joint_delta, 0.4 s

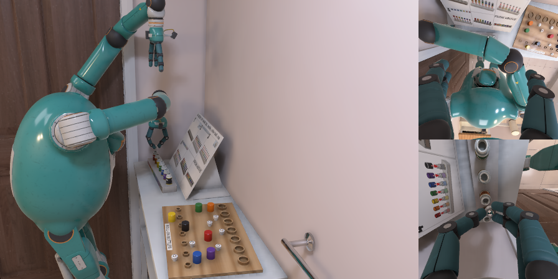R joints 108 -1 -79 58 -77 86 79, 373 201 120, -8 0 -100, -100 0 8, 8, tips 0 -12 143, 12 13 145, -12 13 145. L joints 148 37 -84 62 -42 114 -24, 340 -4 528, 0 0 -100, 0 -100 0, 126, tips 0 75 145, 12 -74 147, -12 -74 147. Torso joints 487. Base. Camera 29 -1487 723, 32 89 -32, 94 -33 3

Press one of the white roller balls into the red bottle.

R521383505298502509418492t500512495i500489496m500489496 L500500500499500500500500 B500500500
